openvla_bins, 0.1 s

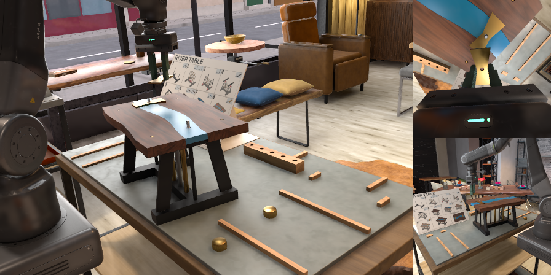R -133 -176 1199, 7 93 35, -94 -5 33, 25. Base. Camera 532, -8 -93 -35

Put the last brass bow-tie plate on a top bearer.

133 133 112 130 142 133 1 128 128 128
